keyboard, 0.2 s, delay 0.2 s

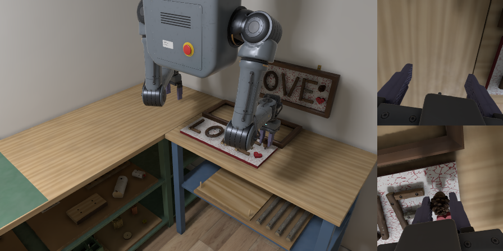R 349 809 1171, 0 100 0, 75 0 -66, 32. L -98 740 1559, 0 100 0, 66 0 -75, 94. Base. Camera 869, -1 52 85, 100 2 0

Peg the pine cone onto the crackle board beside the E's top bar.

R> f3 x5
